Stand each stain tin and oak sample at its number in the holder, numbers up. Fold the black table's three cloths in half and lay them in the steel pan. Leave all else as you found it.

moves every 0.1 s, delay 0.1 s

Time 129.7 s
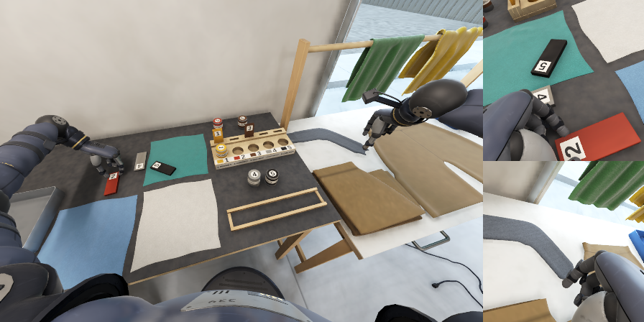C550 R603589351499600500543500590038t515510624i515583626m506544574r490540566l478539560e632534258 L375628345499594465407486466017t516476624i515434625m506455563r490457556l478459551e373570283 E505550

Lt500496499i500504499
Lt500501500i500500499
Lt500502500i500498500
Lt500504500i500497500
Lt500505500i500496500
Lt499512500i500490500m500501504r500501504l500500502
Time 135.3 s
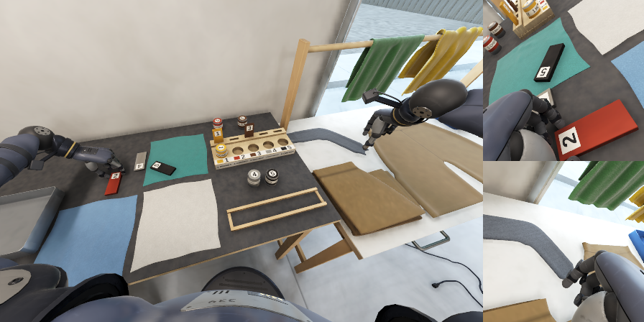C550 R603590351499600500543500590038t515510624i515583626m506544574r490540566l478539560e632534258 L374629344503600491405500468020t515474623i515422625m506456571r490460563l479460557e367567270 E505550

Lm500500497r500500497l500500498
Lt501496500m500500497r500500497l500500498
L499501499m500500497l500500498
L499498499t501495499i501507499m500500497r500499498l500499498
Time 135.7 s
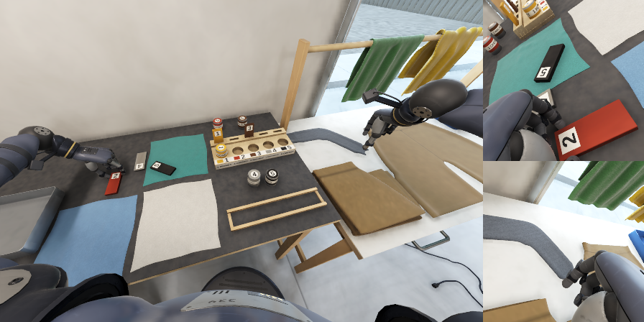C550 R603589351499600500543500590038t515510624i515583626m506544574r490540566l478539560e632534258 L374629344503600492405500468020t515474624i515422625m506456568r490460560l479460555e367567270 E505550

L499494499t500494499i501508499
L500490499m500499498l500499499
L501487498t500493499r499499499l500499499
L501485497
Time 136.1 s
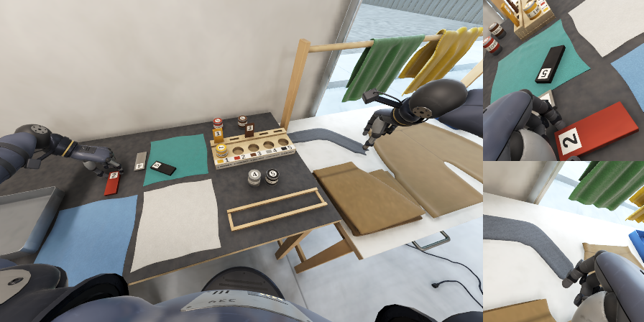C550 R603589351499600500543500590038t515510624i515583626m506544574r490540566l478539560e632534258 L374626344502600491405499468020t515475624i515423625m506456565r490459559l479459553e366565269 E505550

L501485496
L501485494
L502486493
L502486493
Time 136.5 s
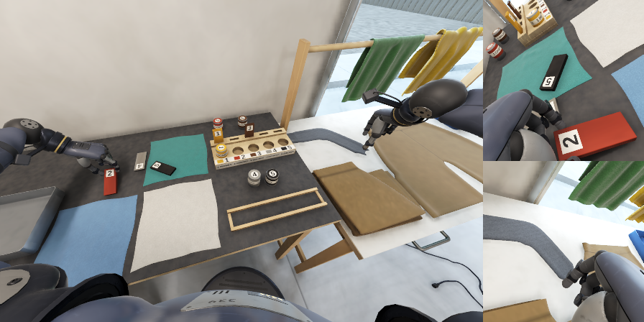C550 R603589351499600500543500590038t515510624i515583626m506544574r490540566l478539560e632534258 L375620341502600491405499468020t515474624i515423625m506455564r490459558l478459552e365562265 E505550

L502486494
L501487496
L501488497
L501490498
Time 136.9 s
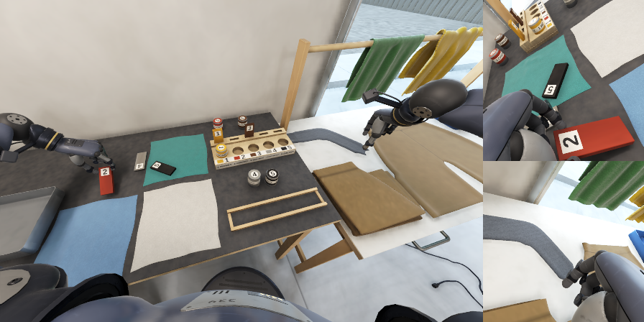C550 R603589351499600500543500590038t515510624i515583626m506544574r490540566l478539560e632534258 L375614339502600491405499468020t515474624i515423625m506455564r490459558l478459552e364559263 E505550

L500494499
L500497499
hold
hold
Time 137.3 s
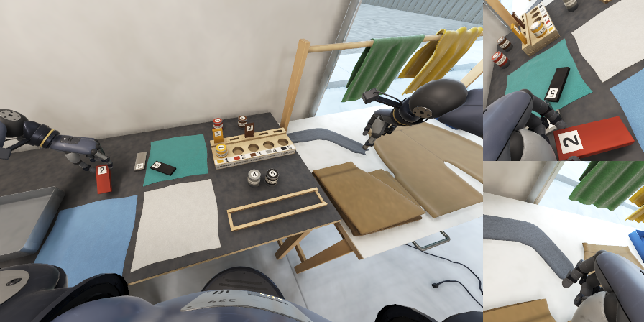C550 R603589351499600500543500590038t515510624i515583626m506544574r490540566l478539560e632534258 L375612339502600491405499468020t515474624i515423625m506455564r490459558l478459552e363558262 E505550

L503499501502500500500
L505498501505500501500
L507496501507500502500
L510495501508500502500
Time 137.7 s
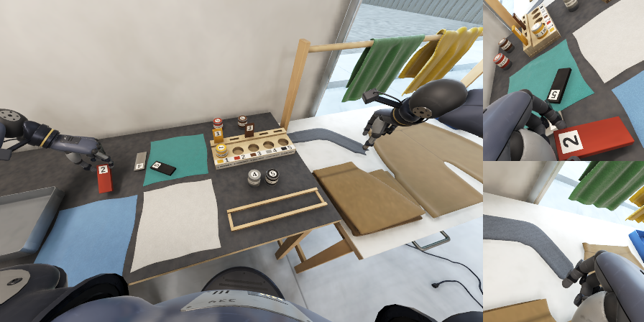C550 R603590351499600500543500590038t515510624i515583626m506544574r490540566l478539560e632534258 L377611339501600496405500468020t515474624i515423625m506455564r490459558l478459552e363556259 E505550

L512494502509501502500
L512493503510501502500
L512494503511500502500
L512494502511500503500
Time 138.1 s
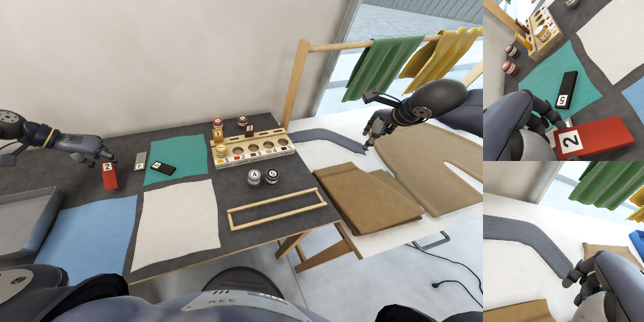C550 R603590351499600500543500590038t515510624i515583626m506544574r490540566l478539560e632534258 L382608341498599510405501469020t515474624i515423625m506455564r490459558l478459552e362550254 E505550

L513493502511500503500
L513494502511500502500
L512494502511501502500
L512494503511501502500
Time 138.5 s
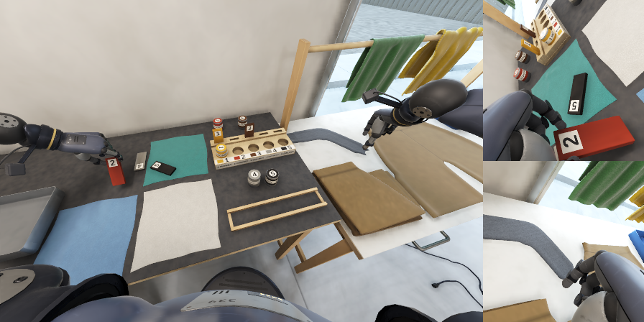C550 R603589351499600500543500590038t515510624i515583626m506544574r490540566l478539560e632534258 L387606343494596527405502469020t515474624i515423625m506455564r490459558l478459552e361544248 E505550

L513494503511500502500
L513494503511500503500
L513494503511500503500
L512494503511501502500
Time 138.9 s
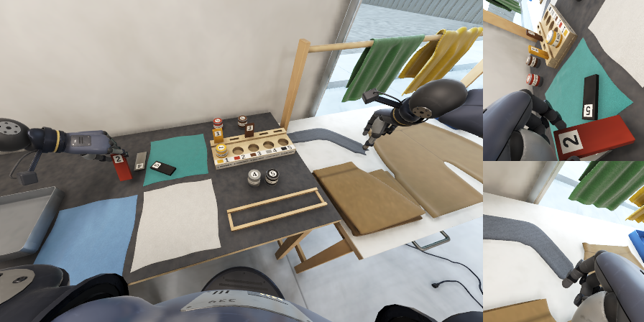C550 R603589351499600500543500590038t515510624i515583626m506544574r490540566l478539560e632534258 L393603345490590542405503470020t515474624i515423625m506455564r490459558l478459552e362540244 E505550

L512494503511501502500
L513495503511500502500
L518495504510500502500
L522494505509500502500
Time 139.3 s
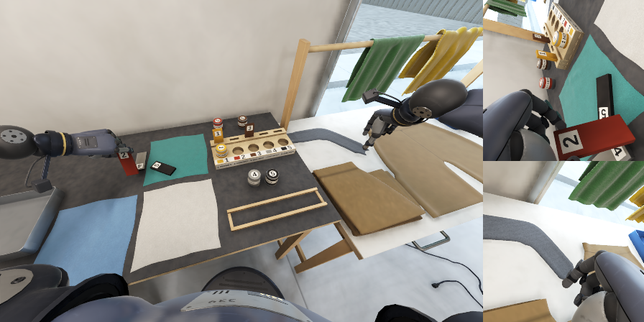C550 R603589351499600500543500590038t515510624i515583626m506544574r490540566l478539560e632534258 L398600347487581557404505471020t515474624i515423625m506455564r490459558l478459552e362538242 E505550

L526494507508500502500
L529494508507501502500
L531494509507501502500
L532494509508500502500e499511514
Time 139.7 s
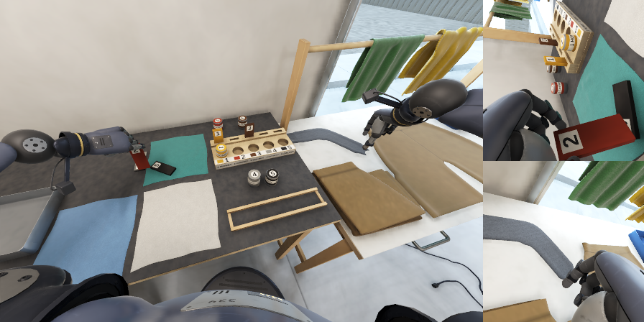C550 R603589351499600500543500590038t515510624i515583626m506544574r490540566l478539560e632534258 L410598350485574566404505473020t515474624i515423625m506455564r490459558l478459552e362539246 E505550

L532493508508500502500
L532493508507500501500
L531493509507500501500
L531493509508500502500
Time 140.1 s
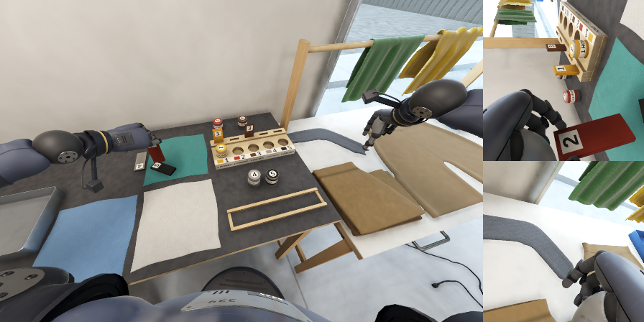C550 R603590351499600500543500590038t515510624i515583626m506544574r490540566l478539560e632534258 L424595354484566573404506473020t515474624i515423625m506455564r490459558l478459552e361549253 E505550

L531494509507500502500
L531494509506500501500
L531495509505500501500
L531496509
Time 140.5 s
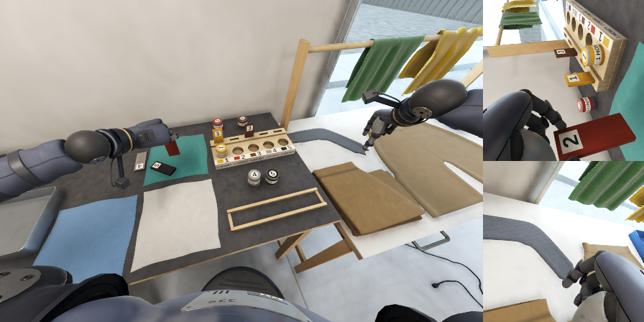C550 R603590351499600500543500590038t515510624i515583626m506544574r490540566l478539560e632534258 L438592358482558579404506474020t515474624i515423625m506455564r490459558l478459552e364563263 E505550

L531497510
L531498510
L532499509
L532498509501501500500
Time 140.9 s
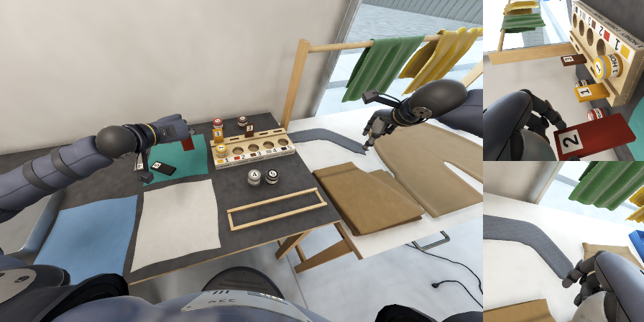C550 R603590351499600500543500590038t515510624i515583626m506544574r490540566l478539560e632534258 L451590363482557580404506474020t515474624i515423625m506455564r490459558l478459552e372576277 E505550

L532498509
L532498510
L532498510
L531498509
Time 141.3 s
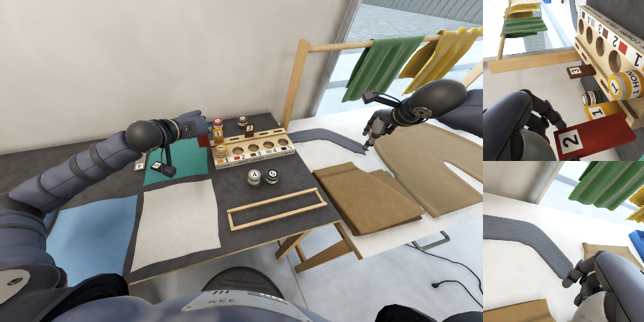C550 R603590351499600500543500590038t515510624i515583626m506544574r490540566l478539560e632534258 L466590367483557581403506475020t515474624i515423625m506455564r490459558l478459552e384585290 E505550

L531499509
L531498510
L529500513
L526502517
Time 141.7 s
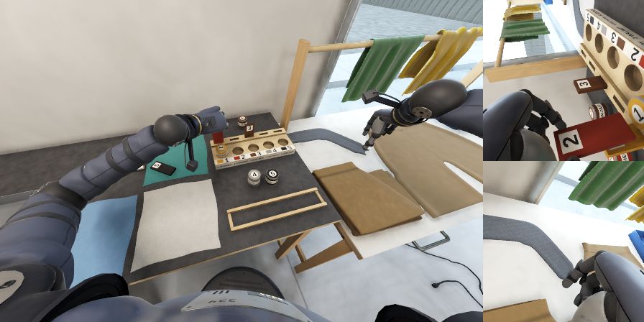C550 R603590351499600500543500590038t515510624i515583626m506544574r490540566l478539560e632534258 L479589371483557581403506475020t515474624i515423625m506455564r490459558l478459552e397589300 E505550

L522505520
L519507522
L515511520
L511513516
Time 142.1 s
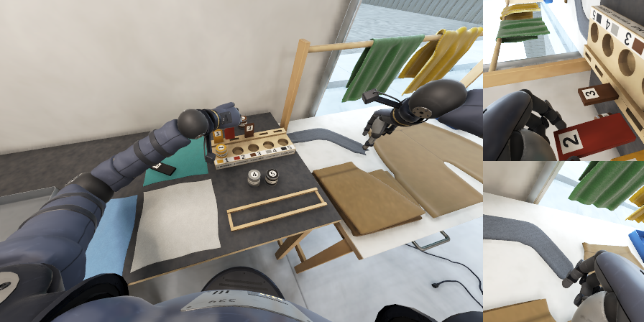C550 R603590351499600500543500590038t515510624i515583626m506544574r490540566l478539560e632534258 L489592380483557580403506475020t515474624i515423625m506455564r490459558l478459552e407591306 E505550

L506513511
L503512507
L501507503500500500500
L500502501
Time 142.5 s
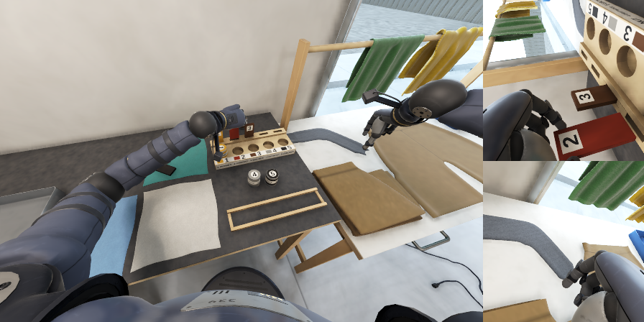C550 R603590351499600500543500590038t515510624i515583626m506544574r490540566l478539560e632534258 L491597385483557581403506475020t515474624i515423625m506455564r490459558l478459552e409593306 E505550

L500500500
hold
hold
L500501500501500500500
L500501500502500500500
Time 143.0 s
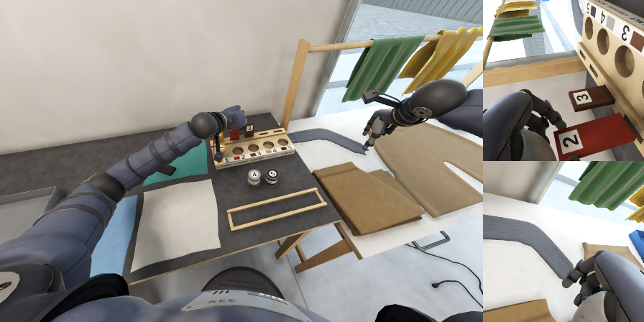C550 R603590351499600500543500590038t515510624i515583626m506544574r490540566l478539560e632534258 L491598385482556581403506475020t515474624i515423625m506455564r490459558l478459552e409593306 E505550

L500502499503499501500
L500503499504499501500
L500503499505500501500
L500503500505500501500
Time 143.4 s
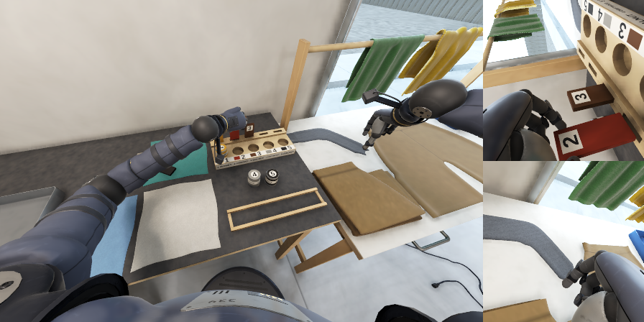C550 R603590351499600500543500590038t515510624i515583626m506544574r490540566l478539560e632534258 L491599385481552583404506474020t515474624i515423625m506455564r490459558l478459552e409595304 E505550

L500503500504500501500
L500502500503500501500
hold
hold
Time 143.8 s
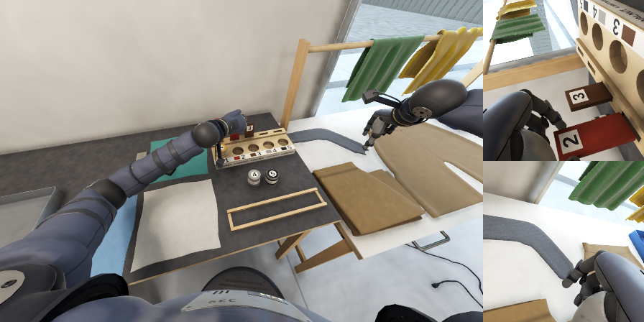C550 R603590351499600500543500590038t515510624i515583626m506544574r490540566l478539560e632534258 L491600385480547586403506475020t515474624i515423625m506455564r490459558l478459552e409596303 E505550

hold
L499501499
L499502499
L499503500
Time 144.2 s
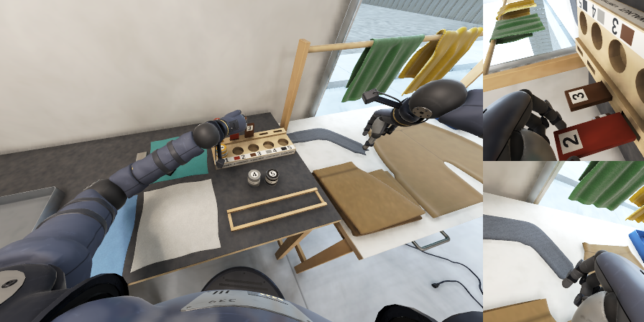C550 R603590351499600500543500590038t515510624i515583626m506544574r490540566l478539560e632534258 L491600385480547586403506475020t515474624i515423625m506455564r490459558l478459552e409597303 E505550

L500504500
L500505500
L500504500
L500504500
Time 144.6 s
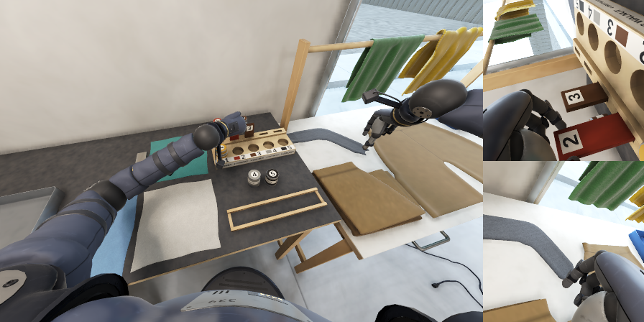C550 R603590351499600500543500590038t515510624i515583626m506544574r490540566l478539560e632534258 L491602385480547586403506475020t515474624i515423625m506455564r490459558l478459552e409598302 E505550

L500504500
L500504499
L500504499
L500504500
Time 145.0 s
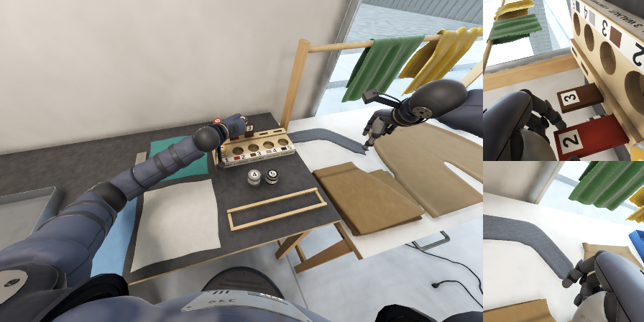C550 R603590351499600500543500590038t515510624i515583626m506544574r490540566l478539560e632534258 L491604385480547586403506475020t515474624i515423625m506455564r490459558l478459552e409598302 E505550

L500504500
L500504500
L500505500
L500504500
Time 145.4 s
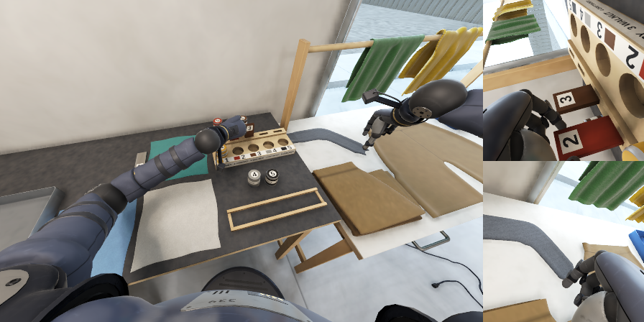C550 R603590351499600500543500590038t515510624i515583626m506544574r490540566l478539560e632534258 L491605385480547586403506475020t515474624i515423625m506455564r490459558l478459552e409599301 E505550

L500504500
L500504500
L500504499
L500503499
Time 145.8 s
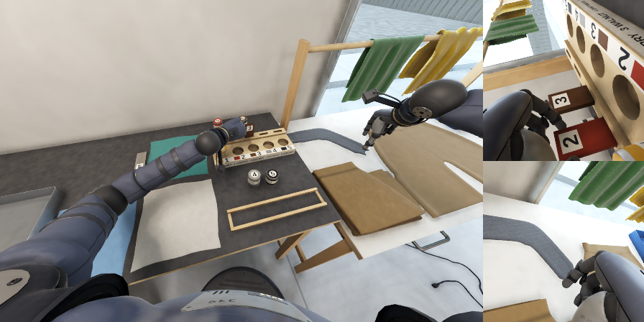C550 R603590351499600500543500590038t515510624i515583626m506544574r490540566l478539560e632534258 L491607385480547586403506475020t515474624i515423625m506455564r490459558l478459552e409600300 E505550

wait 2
Lt500494499i500505500r500499499
Lt500498500i500502500r500499500
Lt500501500i500499500r500501500
Lt500502500i500498500r500501500
Lt500504500i500497500
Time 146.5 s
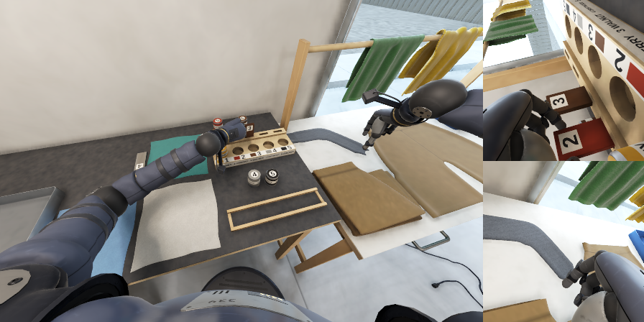C550 R603590351499600500543500590038t515510624i515583626m506544574r490540566l478539560e632534258 L491608385480547586403506475022t515476624i515422625m506455564r490459558l478459552e409600300 E505550

Lt500505500i500496500
Lt500511500i500495500m500501504r500500503l500501502
Li500498500m500500506r500501504l501503503
Li500501500m500500506l501502504
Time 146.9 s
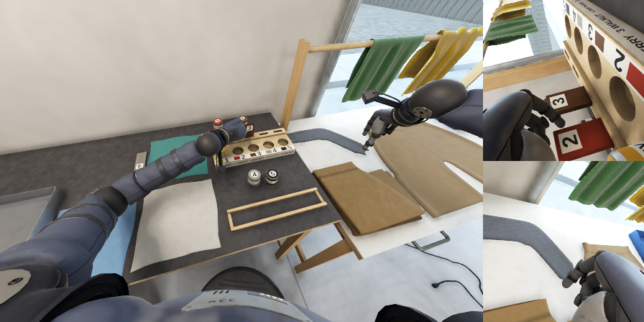C550 R603590351499600500543500590038t515510624i515583626m506544574r490540566l478539560e632534258 L491608385480547586403506475034t515485624i515417626m506456568r490460560l478460554e409600300 E505550

Lm500500506r500502503l501502503
Lm500501504r500500502l500500502
Lr500500502l500500502
Lr500500502
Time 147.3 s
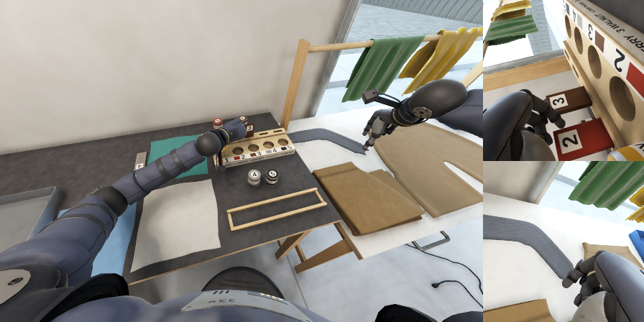C550 R603590351499600500543500590038t515510624i515583626m506544574r490540566l478539560e632534258 L491608385480547586403506475035t515487624i515419626m506457574r490461564l479461558e409600300 E505550

Lr500500502l500500502
hold
L500499499r500499501
L501493496r500499501
L501486491
L500479486499499499500
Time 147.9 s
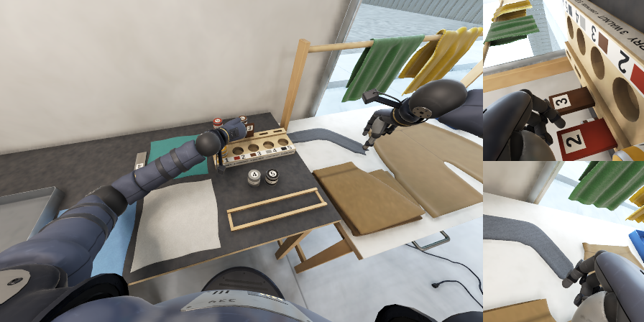C550 R603590351499600500543500590038t515510624i515583626m506544574r490540566l478539560e632534258 L492605383480547586403506475035t515487624i515419626m506457574r490460566l478461559e409600300 E505550

L498477484498498498500t500501500
L489482484496496496500i500499500
L479489486493494494500
L472495488491493493500e481493493
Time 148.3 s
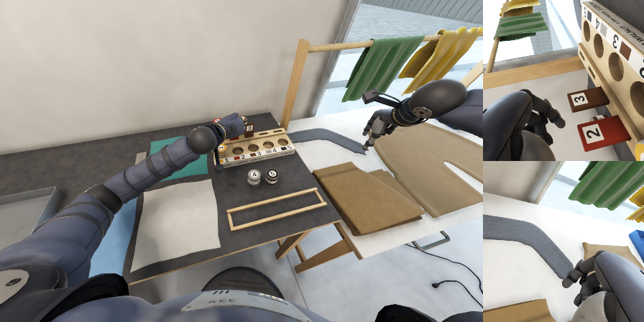C550 R603590351499600500543500590038t515510624i515583626m506544574r490540566l478539560e632534258 L487598376479554582406510469036t515488624i515418626m506457574r490460566l478461559e405598300 E505550

L470497489490492492500t500501500
L469498489489491492500
L469499489489491492500i500499500
L469499489489491491500
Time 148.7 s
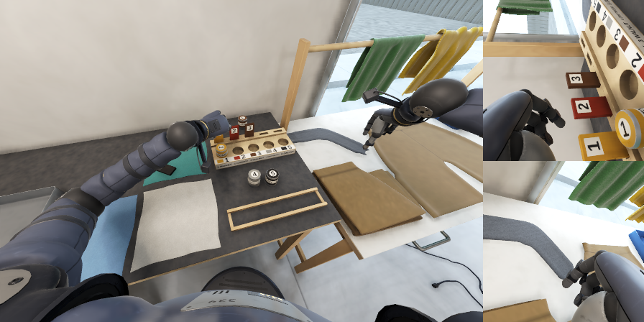C550 R603589351499600500543500590038t515510624i515583626m506544574r490540566l478539560e632534258 L473597371477569569412515455037t515489624i515418626m506457574r490460566l478461559e396595295 E505550

L468498489490491491500t500501500
L468500490490492492500
L469502491489492492500
L469505492489491492500
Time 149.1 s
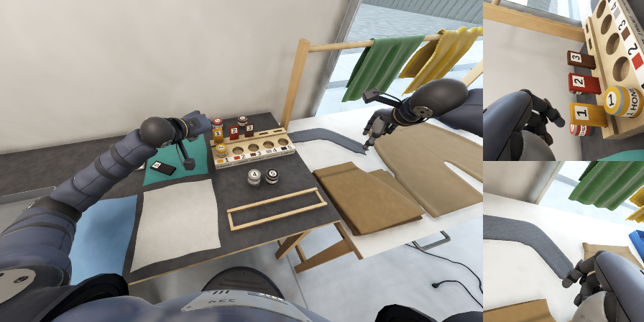C550 R603589351499600500543500590038t515510624i515583626m506544574r490540566l478539560e632534258 L460598366479581554421518442038t515489624i515417626m506457574r490460566l478461559e387591288 E505550

L470509494490491492500i500499500
L471512495490492491500
L470512496489492491500
L470512496489491492500
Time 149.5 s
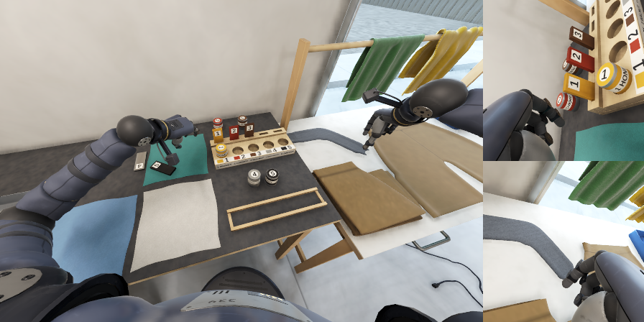C550 R603589351499600500543500590038t515510624i515583626m506544574r490540566l478539560e632534258 L446603363485591538431518429038t515490624i515416626m506457574r490460566l478461559e379588279 E505550

L470513496490491492500t500501500
L470513496490492492500
L469512496490492491500
L470512495490491491500
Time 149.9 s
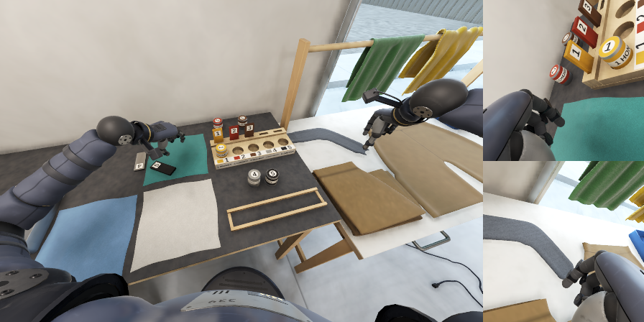C550 R603589351499600500543500590038t515510624i515583626m506544574r490540566l478539560e632534258 L433608360493597522443514419039t515490624i515416626m506457574r490460566l478461559e372583271 E505550

L470513495489491492500
L470513496489492492500
L470513496490492492500
L472513496491492492500
